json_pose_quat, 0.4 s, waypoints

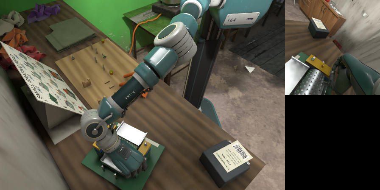R 591 -463 897, 1 1 -100, 58 81 1, 3, tips 18 33 106, 18 59 108, 7 44 68, -10 42 60, -21 41 54. Base. Camera 837 -440 1556, -64 4 -77, 8 100 -2
{"arm": {"position": [0.591, -0.463, 0.897], "rotation": [0.002, 0.304, 0.953, 0.006], "gripper": 0.003, "thumb": [0.018, 0.033, 0.106], "index": [0.018, 0.059, 0.108], "middle": [0.007, 0.044, 0.068], "ring": [-0.010, 0.042, 0.060], "little": [-0.021, 0.041, 0.054]}, "base": [0.000, 0.000, 0.000]}

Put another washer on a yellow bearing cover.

{"arm": {"position": [0.591, -0.463, 0.896], "rotation": [0.002, 0.304, 0.953, 0.005], "thumb": [0.018, 0.032, 0.107], "middle": [0.007, 0.044, 0.066], "ring": [-0.010, 0.042, 0.058], "little": [-0.021, 0.041, 0.053]}}
